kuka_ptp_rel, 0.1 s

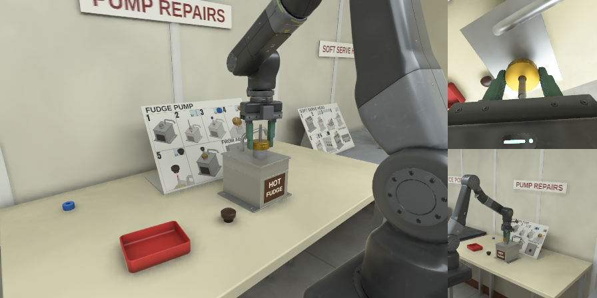R joints 3 30 90 0 60 -168, 512 -88 169, 0 1 -100, -26 -97 0, 54. Torso joints 501. Base. Camera -54 421 373, 80 -54 -28, -56 -83 -1

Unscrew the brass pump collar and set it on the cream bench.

PTP_REL {A1 -0.16, A2 -0.23, A3 0.15, A4 -0.43, A5 -0.10, A6 0.08}
GRIP(43.6)
